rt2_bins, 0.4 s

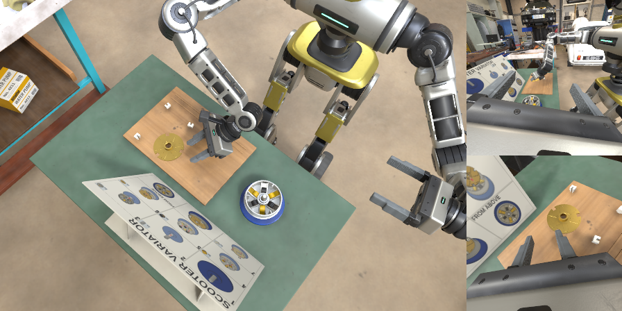R 504 -161 63, 54 -50 -68, -68 -73 0, 44. L 403 283 307, 1 -100 -7, -96 1 -30, 110. Base. Camera 794 141 1002, -34 -20 -92, -56 83 3

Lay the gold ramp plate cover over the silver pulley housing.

0 131 77 122 125 125 127 153 128 128 128 128 128 128 0 128 128 128
